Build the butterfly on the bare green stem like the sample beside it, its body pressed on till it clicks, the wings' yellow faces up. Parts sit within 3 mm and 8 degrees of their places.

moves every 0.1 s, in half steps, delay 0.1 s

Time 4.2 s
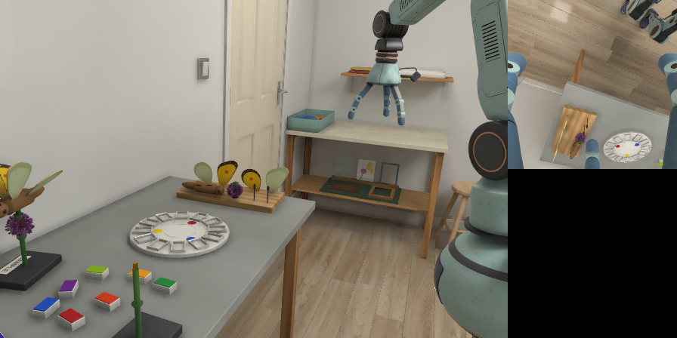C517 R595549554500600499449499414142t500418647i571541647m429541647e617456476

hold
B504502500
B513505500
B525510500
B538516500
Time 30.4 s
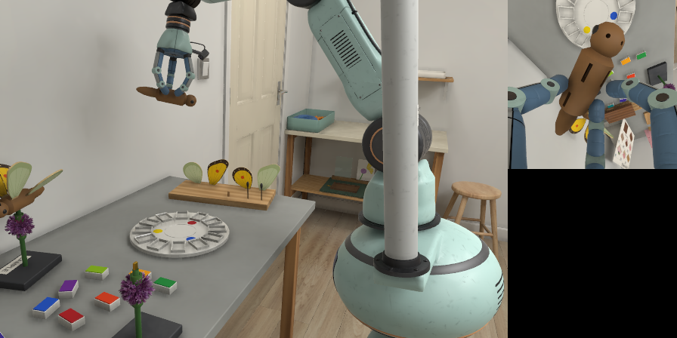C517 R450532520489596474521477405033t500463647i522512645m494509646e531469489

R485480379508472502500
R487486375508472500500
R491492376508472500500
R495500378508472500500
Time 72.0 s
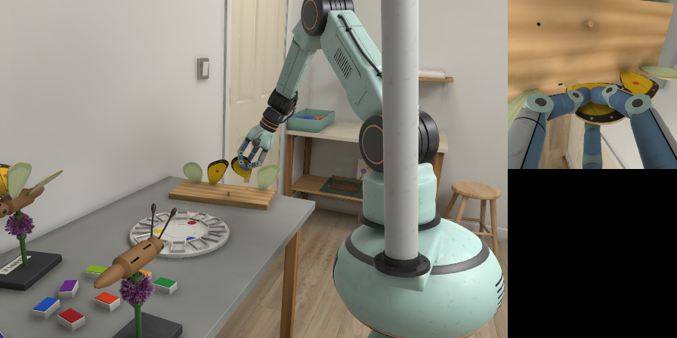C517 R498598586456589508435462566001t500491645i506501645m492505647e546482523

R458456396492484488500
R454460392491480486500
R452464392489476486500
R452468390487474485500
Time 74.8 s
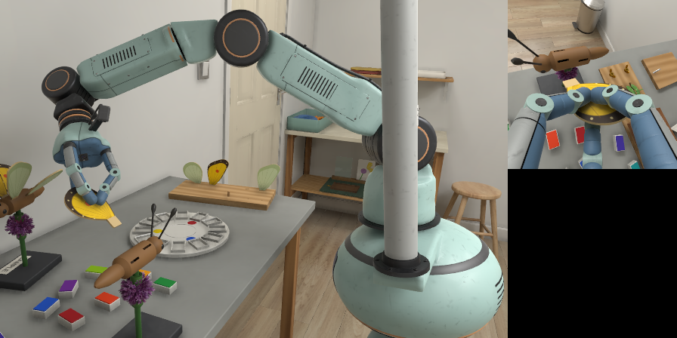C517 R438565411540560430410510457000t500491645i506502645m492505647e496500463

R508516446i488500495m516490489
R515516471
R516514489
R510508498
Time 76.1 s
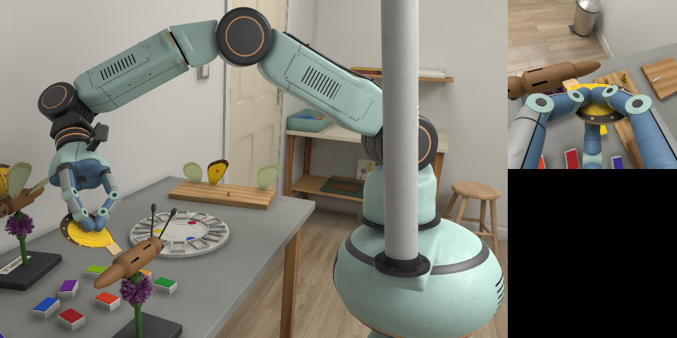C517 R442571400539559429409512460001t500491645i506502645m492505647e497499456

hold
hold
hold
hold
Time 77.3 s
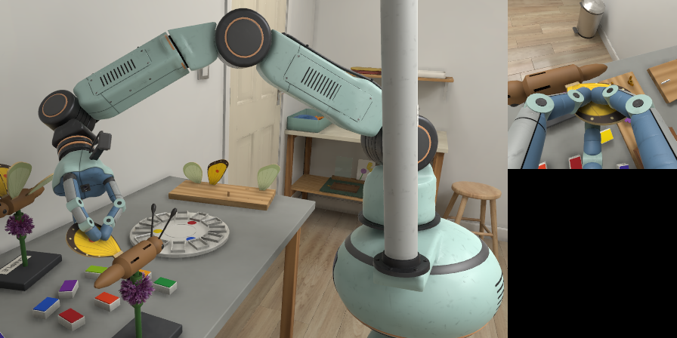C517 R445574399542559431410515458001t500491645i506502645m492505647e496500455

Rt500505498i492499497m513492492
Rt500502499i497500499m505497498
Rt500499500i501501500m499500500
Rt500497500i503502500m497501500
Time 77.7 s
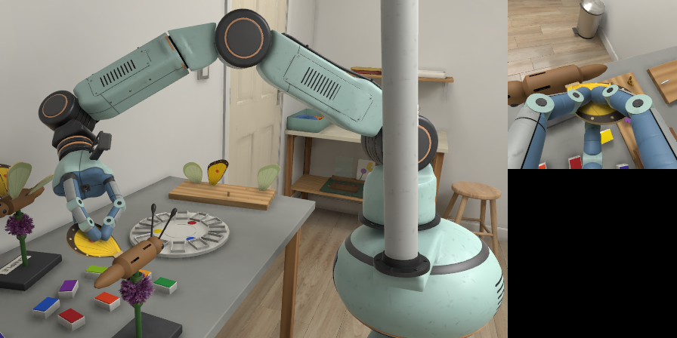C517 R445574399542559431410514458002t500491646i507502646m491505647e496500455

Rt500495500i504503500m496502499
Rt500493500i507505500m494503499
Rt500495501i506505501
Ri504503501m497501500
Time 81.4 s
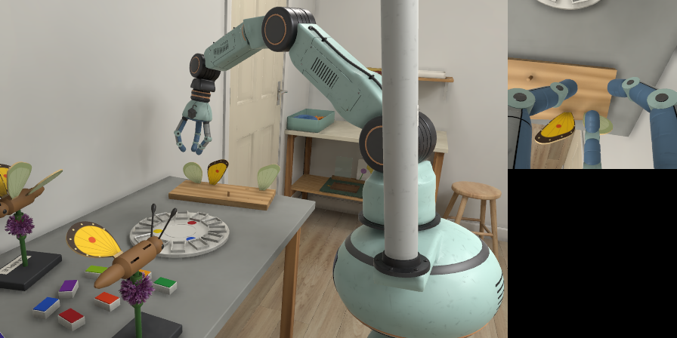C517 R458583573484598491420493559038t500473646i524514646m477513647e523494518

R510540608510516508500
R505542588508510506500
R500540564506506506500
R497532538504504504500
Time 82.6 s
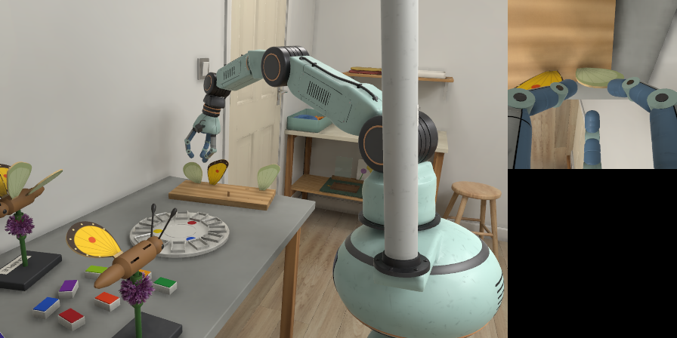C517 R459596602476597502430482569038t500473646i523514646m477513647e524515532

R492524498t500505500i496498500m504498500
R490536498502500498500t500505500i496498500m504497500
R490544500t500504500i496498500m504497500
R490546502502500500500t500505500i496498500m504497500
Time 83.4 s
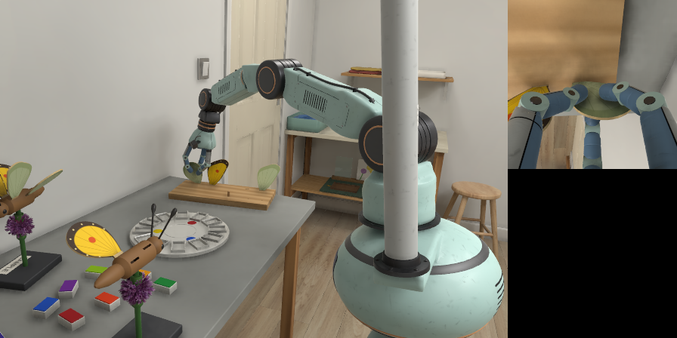C517 R456609602477597504429481568016t500486646i515509646m486508647e521523533

R500502500t500505500i496498500m505497500
Rt500505500i496498500m505497500
Rt500499500i496498500m501499499
Ri496497500
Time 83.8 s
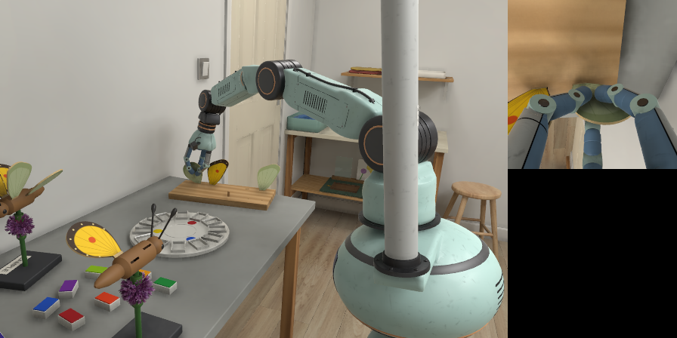C517 R456610602477597504429481568005t500491647i510506647m490506648e520523533

Ri495497500
R500498500t500501499i496498499m502499499
R500490500t500505497i494498496m508496496
R500478500t500509496i490495493m513493493
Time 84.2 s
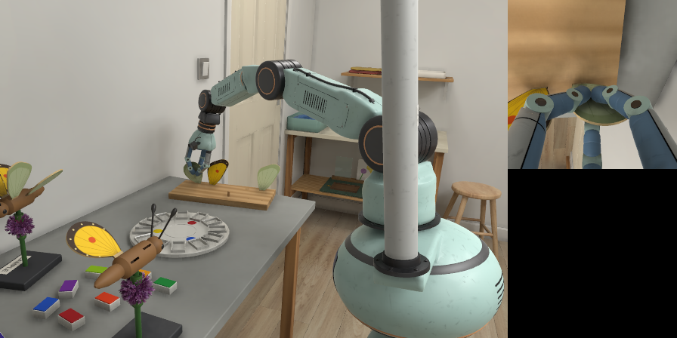C517 R456610602477597504429481568004t500489646i507503647m489506647e520523533

R502460498t500511495i487494491m516491491
R504444496m515492491
R508444492
R515456485
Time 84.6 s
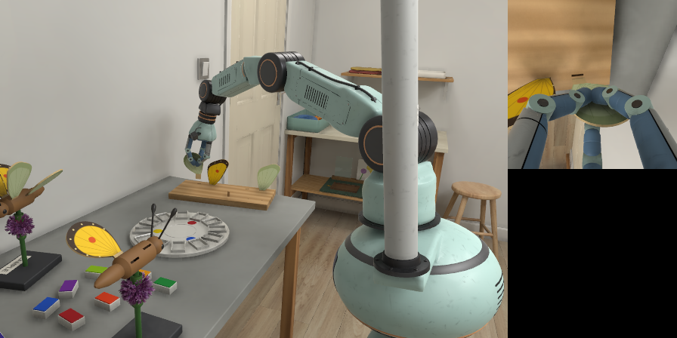C517 R456602602477597504429481568000t500492645i506502646m491505647e521518532

R521482475
R529502465
R540512451
R548510444
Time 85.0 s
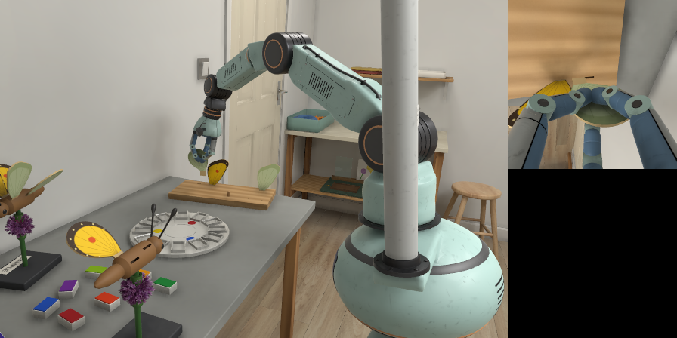C517 R462597595477597504429481568000t500492645i506502646m491505647e524506528

R546498446
R538486455
R525484471
R515490485
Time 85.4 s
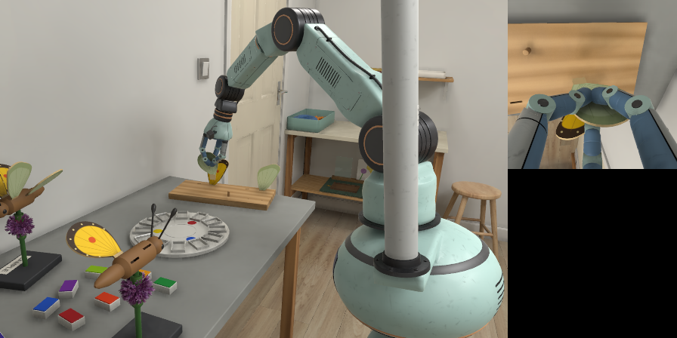C517 R471596584477597504430480568000t500492645i506502646m491505647e529492521

R506496494
R502498498
hold
R500500500
B499500500
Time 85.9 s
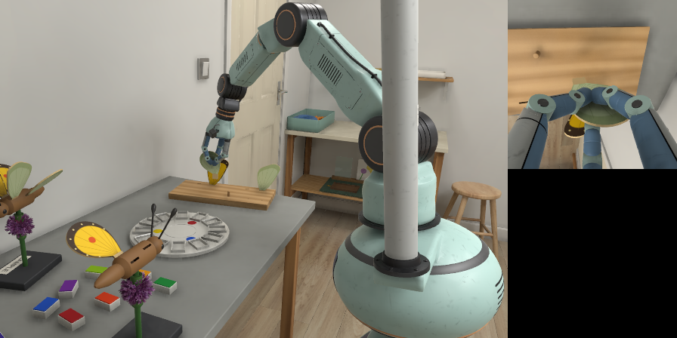C517 R473595583477597504429481568000t500492645i506502646m491505647e530489520

B491499500
B478497500
B463496500
B452494500
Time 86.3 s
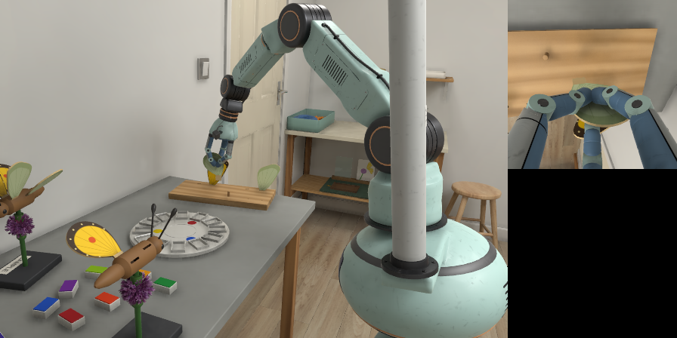C517 R478596581478597504429481568000t500492645i506502646m491505647e534490518

B445493501
B444494501
B447494500
B456495500
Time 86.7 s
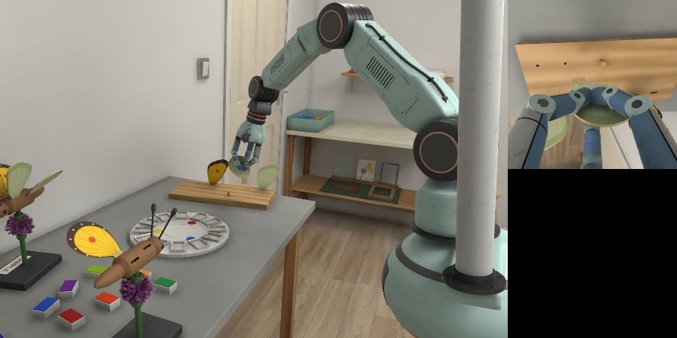C517 R500595571477597504429481568000t500492645i506502646m491505647e555490509

B469496500
B484498500
hold
hold
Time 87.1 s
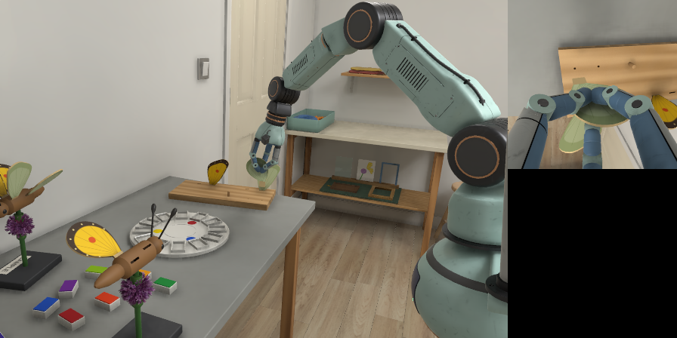C517 R512595566477597504429480568000t500492645i506502646m491505647e568489503

hold
hold
hold
hold
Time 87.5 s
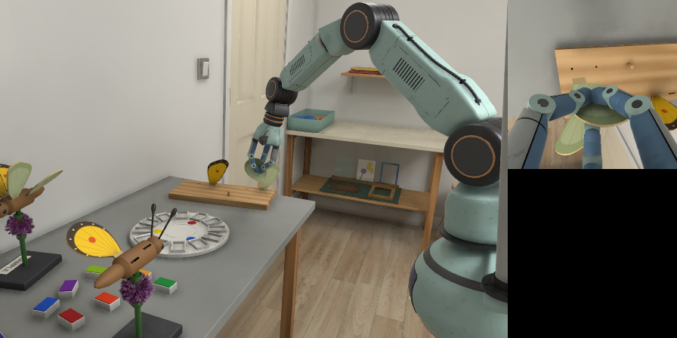C517 R510595566477597504429481568000t500492645i506502646m491505647e568490503

hold
R498490496
R499478486
R495466462
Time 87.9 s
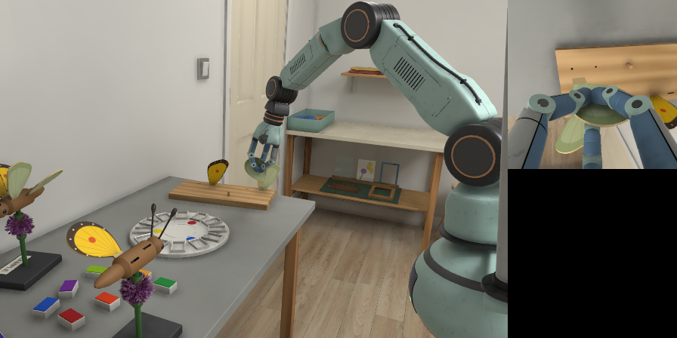C517 R510594566477597504429481568000t500492645i506502646m491505647e568489503

R490462438
R483458411
R482460391
R483464381
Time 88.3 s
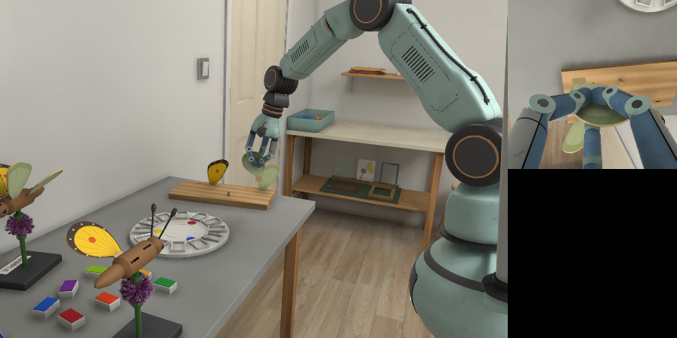C517 R508585550477597504429480568000t500492645i506502646m491505647e570480493

R483468379
R481472377
R481474377
R481476377
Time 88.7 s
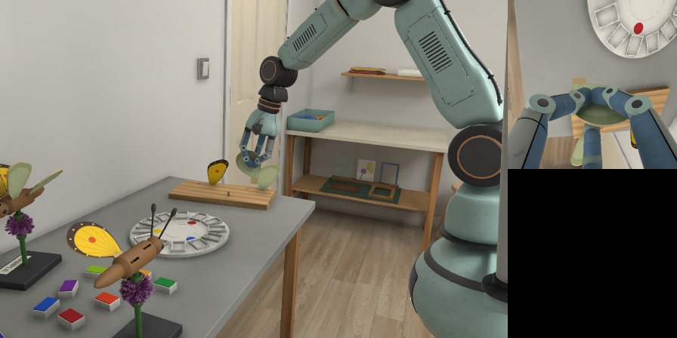C517 R504579523478597505429480568000t500492645i506502646m491505647e573469478

R481478377
R481480375
R481482373
R481484375500496502500
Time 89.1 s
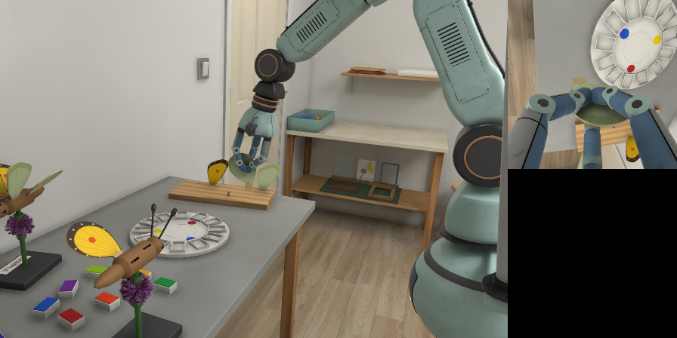C517 R501574496478597505429481568000t500492645i506502646m491505647e578463465

R479484375502490504500
R479484375506478510500
R481486375509466514500
R483488375515456519500
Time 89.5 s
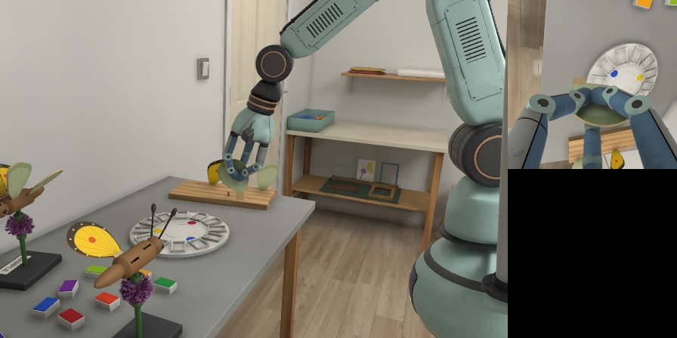C517 R497571472474596506425476561000t500492645i506502646m491505647e583459456

R481488375519448523500
R481490377523446523500
R480492383525450521500i488495492
R480494389525452519500
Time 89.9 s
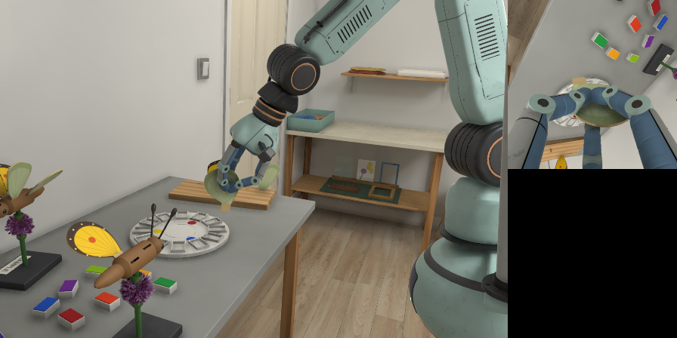C517 R493568446457590508414456526000t500492645i506502646m491505647e587457450

R480496393527454519500i488495493
R478496387531454521500
R477496381535452523500m514491491
R471498377541450524500
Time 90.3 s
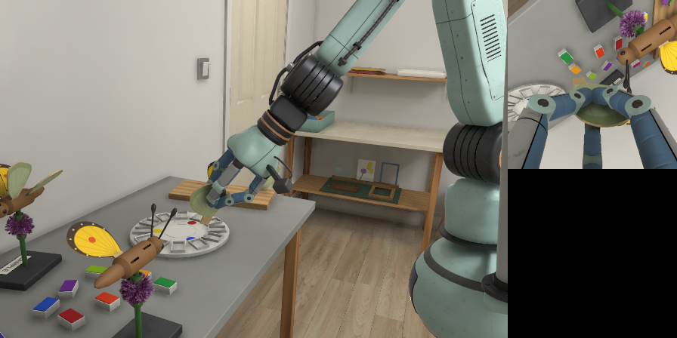C517 R488567422441581509419443485000t500492645i506503646m491505647e583458444

R467500379545452524500
R466504391543460522500
R466508407537468519500
R464514437526478513500
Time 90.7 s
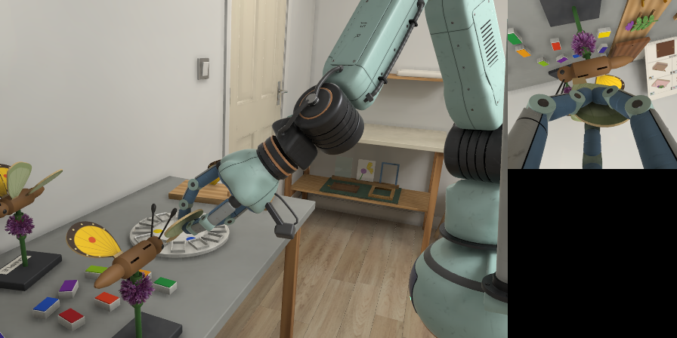C517 R481567394424565510444444438000t500492645i506503646m491505647e574463430

R465518465514488507500
R472518489
R480516503502498502500
R490508506
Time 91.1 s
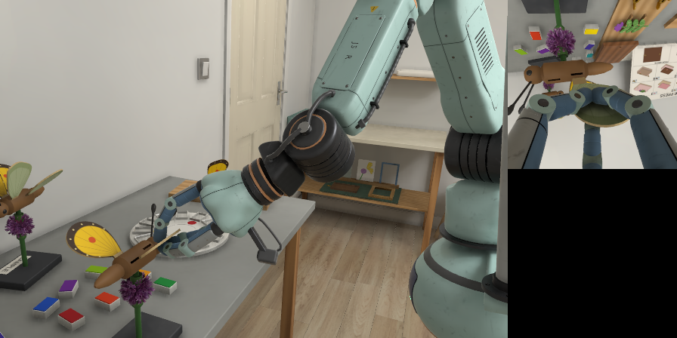C517 R474570387421560510452448429000t500492645i506503646m491505647e567469422

hold
hold
R498504502498500500500
R492506504
R490508504
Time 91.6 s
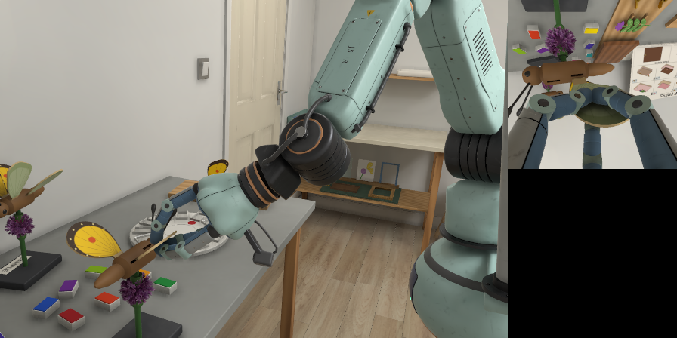C517 R473571387420560509453448429000t500492645i506503646m491505647e566470422

R492508504
R492508504
R492506504
R496504504
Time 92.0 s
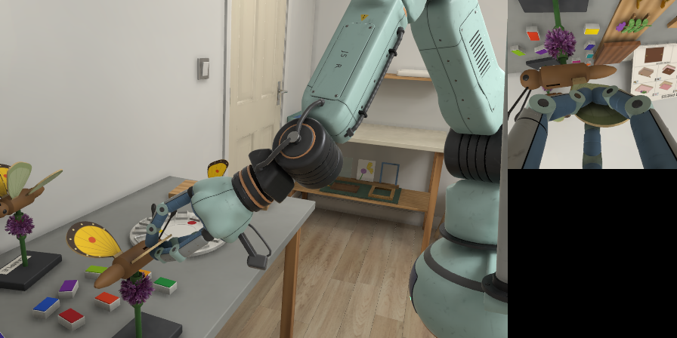C517 R471573388421560509453448429000t500492645i506503646m491505647e564471422

hold
R500500500
hold
hold
R496504502502500502500
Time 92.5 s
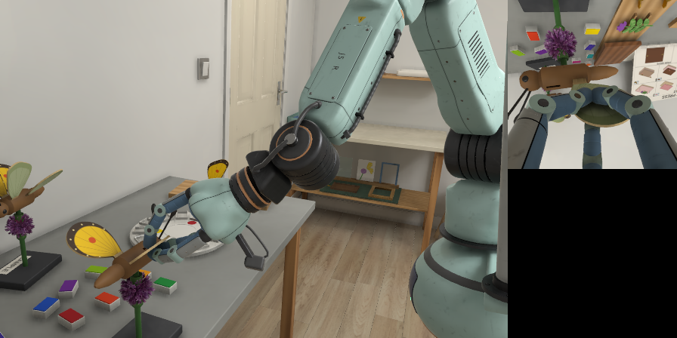C517 R470574388421560509453448429000t500492645i506503646m491505647e564472422

R494508502502500504500
R494512504502500508500
R498512504504498512500
R500508502
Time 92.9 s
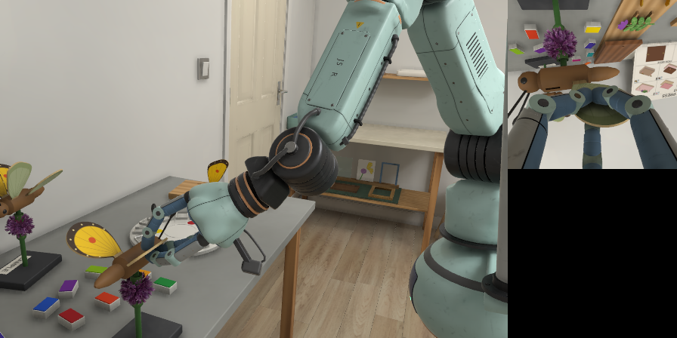C517 R469575389419557510454447429000t500492645i506503646m491505647e562473421

hold
R500502500
hold
Rt500506497i491496495m511493494
Rt500502499i497498498m504498498
Rt500499500i501500500m499500500
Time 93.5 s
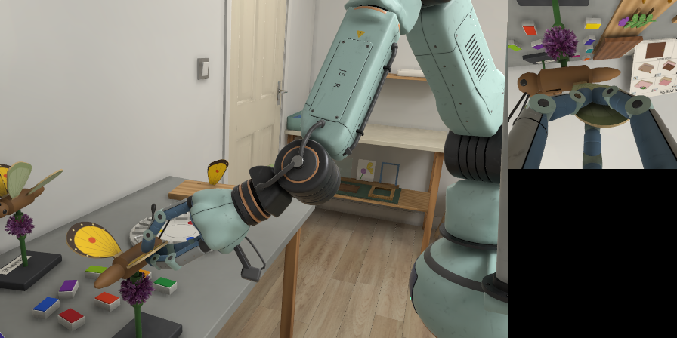C517 R469576389417554509457446428002t500492646i506503646m490506647e561474420

Rt500497500i503502500m497501500
Rt500495500i504502500m496502500
Rt500494500i507504500m495503499
Rt500494501
Ri504503501m498501500
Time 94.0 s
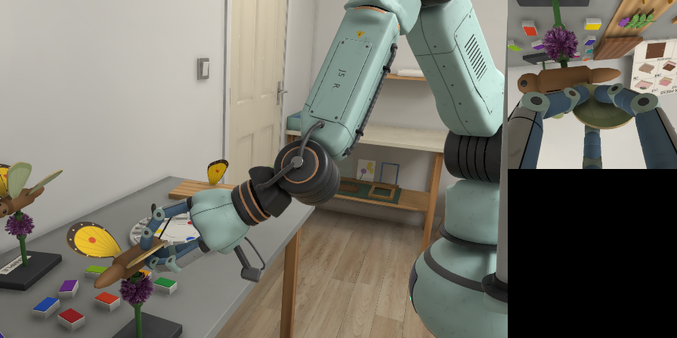C517 R469576389417554510457446428013t500486646i512506646m486508647e561474420

hold
Rm501500500
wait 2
R510492498t500490500i509505500m492504500
R522484497
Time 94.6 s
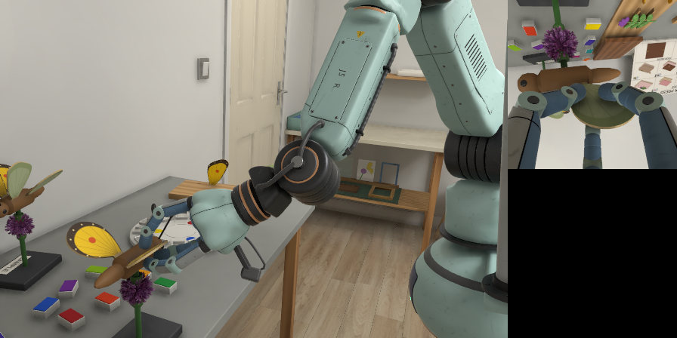C517 R469576389417554510457446428018t500483647i515508647m485509647e561474420

R536476495t500492500m493504500
R546468498
R540466514498500500500
R529466535494502500500i501501500
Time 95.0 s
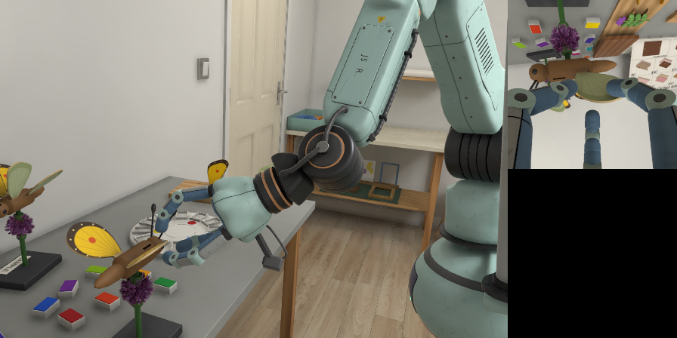C517 R478570389416554509457446428037t500473647i523513647m477513647e567469422

R517466569488508496500
R512464597482512493500
R510468614474518491500
R509472622468524489500
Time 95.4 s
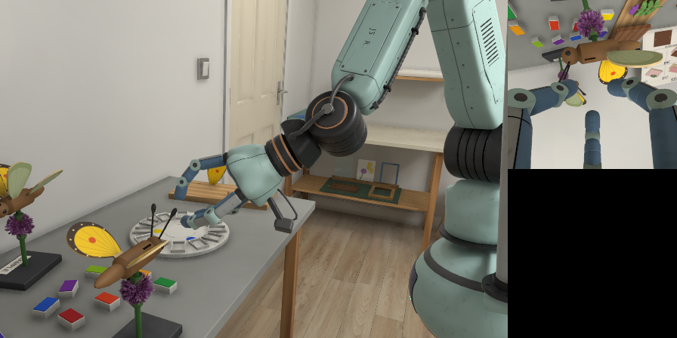C517 R481563405419558508451440437038t500473647i524514647m477514647e576462433

R507478624464528487500
R507484624462532487500
R507488626463534485500
R509492618465534485500
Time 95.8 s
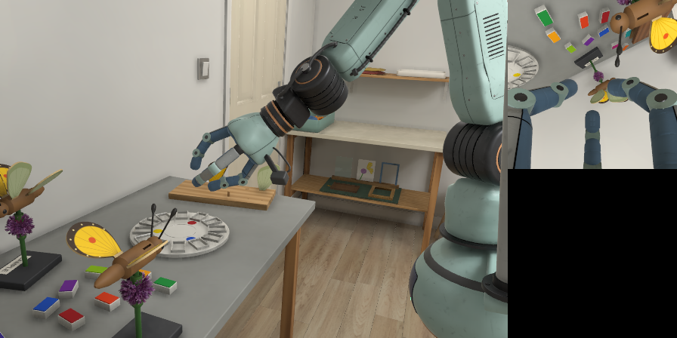C517 R483559432427568508434432468038t500473647i524514647m477514647e588457447

R506494596472528489500
R505498572480522491500
R504500556484518493500
R502500544488514496500
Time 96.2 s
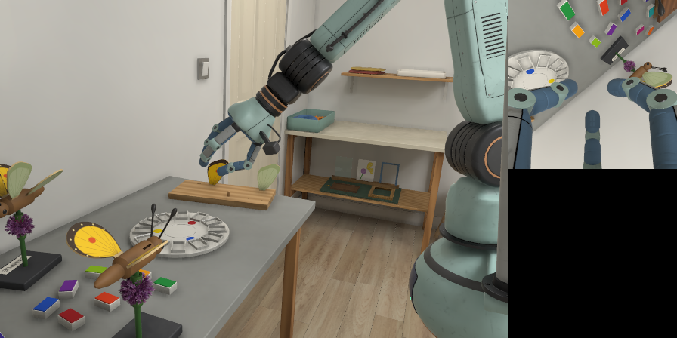C517 R485558452434575507425435495038t500473647i524514647m477514647e593455452

R502498542490512496500
R504500544490514494500
R506500550488516494500
R508502562484518491500
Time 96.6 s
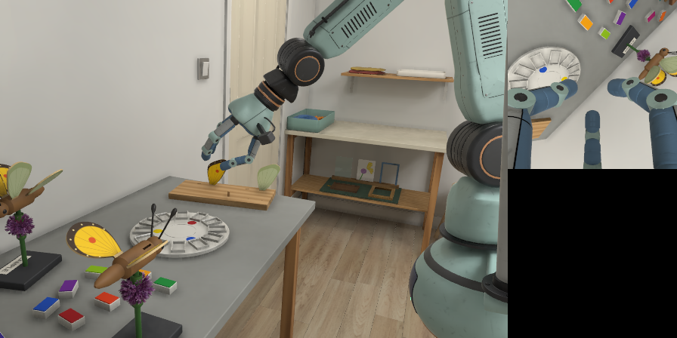C517 R485558461438578507422438508038t500473647i524514647m477514647e593456453

R509504584480526489500
R512506609474534487500
R515508621473538485500
R517512625473540485500
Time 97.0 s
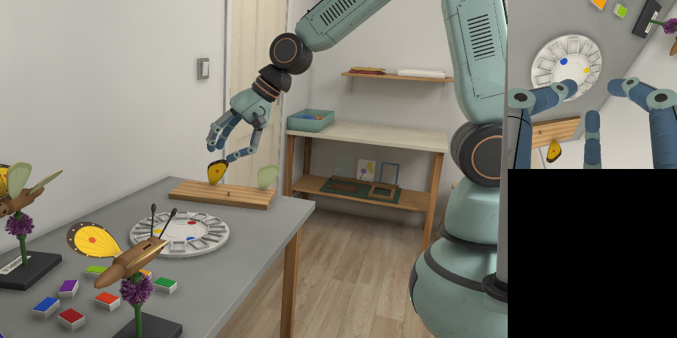C517 R487559478445583506422446530038t500473647i524514647m477514647e591456456

R519514627475544485500
R519516625477544483500
R519520625479544483500
R521522625481546483500
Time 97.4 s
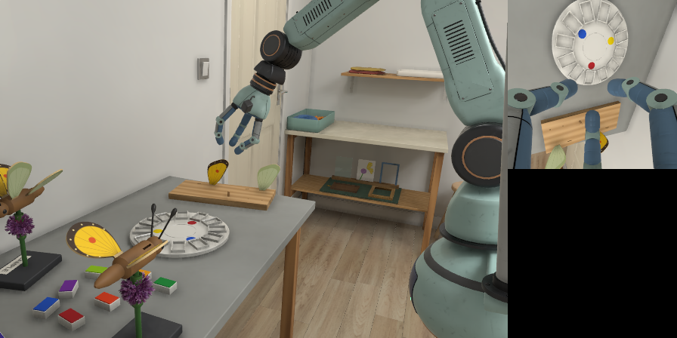C517 R492562508458591503433467566038t500473647i524514647m477514647e583460465

R523524623483548483500
R525526621483548483500
R527528619485546483500
R527532619487548483500
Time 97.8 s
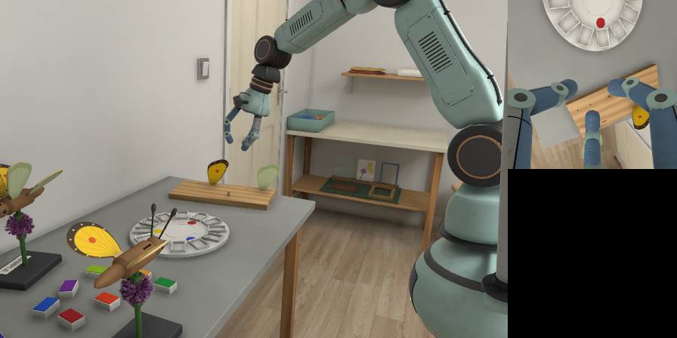C517 R496567531470595502454483587038t500473647i524514647m477514647e574469479

R530536617489550484500
R532538615489550482500
R534540613491546482500
R536544611495544484500
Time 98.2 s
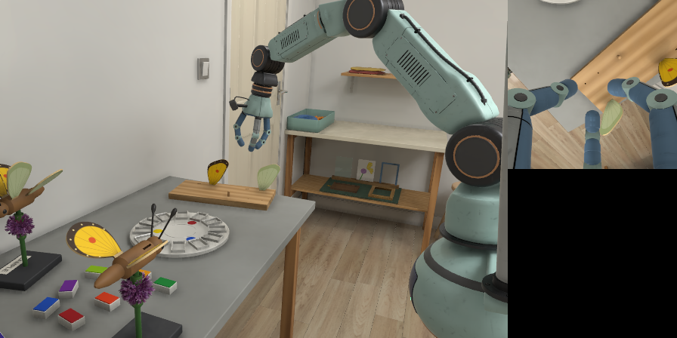C517 R503574557484599501488498599038t500473647i524514647m477514647e567483495

R538548604496538488500
R538548594498530490500
R535544575500520492500
R530540557502512494500
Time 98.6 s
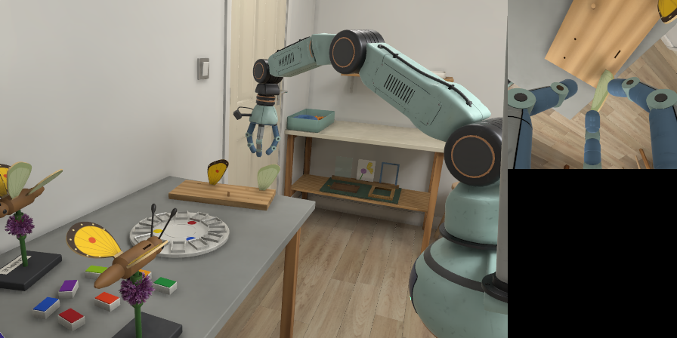C517 R511584580495600499516502599038t500473647i524514647m477514647e564504511

R519530533502506498500
R511520518
R504508508500500500500
R500502502
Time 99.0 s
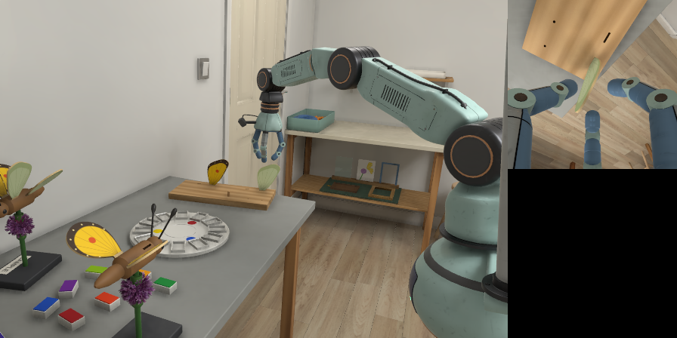C517 R516591589497600500523501597038t500473647i524514647m477514647e565513517

hold
hold
R500516500500500502500t500505500i495497500m504497500
R502534502498500504500
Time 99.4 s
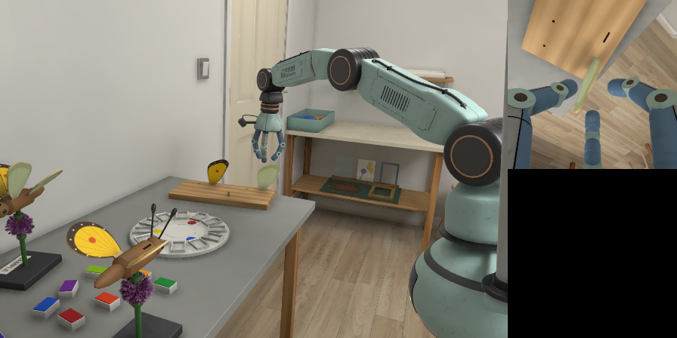C517 R516592589497600500522501597038t500473647i523514647m477514647e565514518

R500552504498500506500t500505500i495497500m504497500
R498560502498500504500t500505500i495497500m504498500
R498560500t500505500i495497500m504498500
R498552500t500505500i495497500m504498500
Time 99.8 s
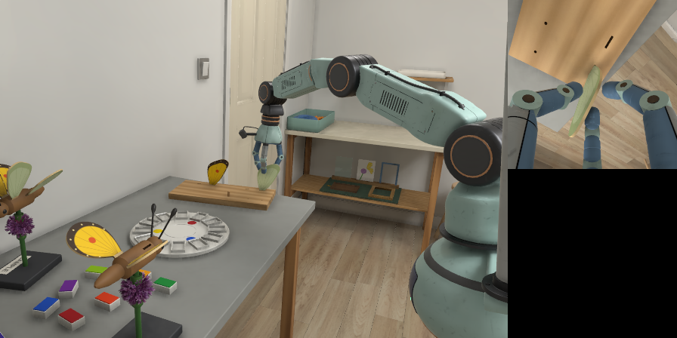C517 R516603589494600498522504597024t500480647i517510647m482510647e565518519

R498536500t500505500i495497500m505497500
R498522500t500505500i495497500m505497500
Rt500505500i495497500m505497500
R500502500t500505500i495497500m505497500
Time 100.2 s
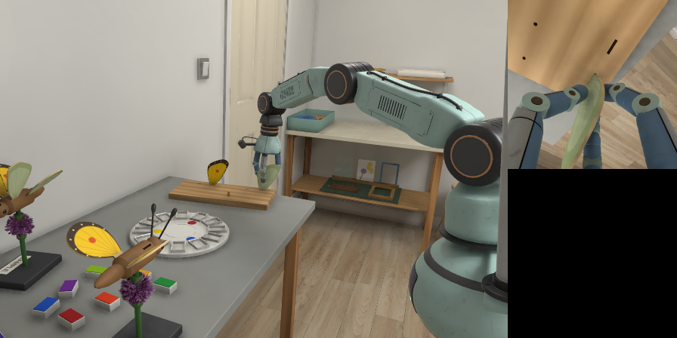C517 R516610589494600498522503597012t500487647i511507647m487507647e564523520

R500500500t500505500i494497500m505497500
Rt500500499i499499499m505497500
Rt500499499m506497499
Rt500505498i495496497m503497497
